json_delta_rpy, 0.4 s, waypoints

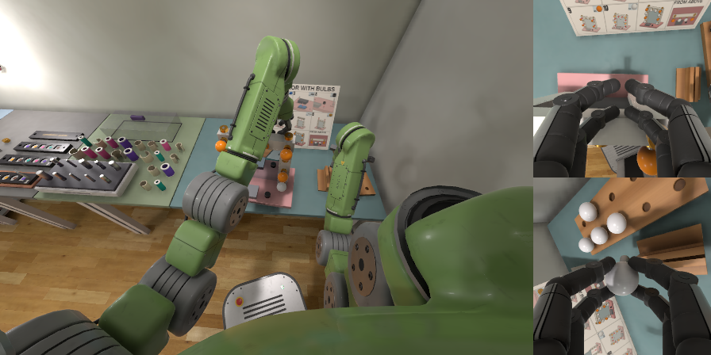R 482 -439 923, 40 -37 -84, -63 56 -54, 13, tips 19 -14 145, 18 14 145, -18 16 145, -18 -15 145. L 566 -189 1069, 31 -15 -94, -43 -90 0, 4, tips 19 10 146, 18 -10 146, -18 -10 147, -18 11 147. Base. Camera 105 -22 1469, 55 -15 -82, -27 -96 0

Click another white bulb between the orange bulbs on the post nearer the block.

{"right": {"position": {"x": -10.0, "y": 89.1, "z": 16.0}, "rotation": {"roll": -26.4, "pitch": 13.7, "yaw": 19.7}, "grip": 0.00, "thumb": {"thumb_x": -1.0, "thumb_y": 11.0, "thumb_z": -5.0}, "index": {"index_x": 0.0, "index_y": -17.1, "index_z": -7.0}, "middle": {"middle_x": 0.0, "middle_y": -19.1, "middle_z": -8.0}, "ring": {"ring_x": 0.0, "ring_y": 18.1, "ring_z": -8.0}}, "left": {"position": {"x": -2.5, "y": 0.0, "z": -2.7}, "rotation": {"roll": 0.0, "pitch": 0.1, "yaw": -0.1}, "grip": 0.04, "thumb": {"thumb_x": 0.0, "thumb_y": 0.1, "thumb_z": 0.0}, "index": {"index_x": 0.0, "index_y": -0.2, "index_z": -0.2}, "middle": {"middle_x": 0.0, "middle_y": -0.2, "middle_z": -0.9}, "ring": {"ring_x": 0.0, "ring_y": 1.5, "ring_z": -0.1}}, "base": {"forward": -0.7, "left": -0.1, "turn_left": 0.0}}
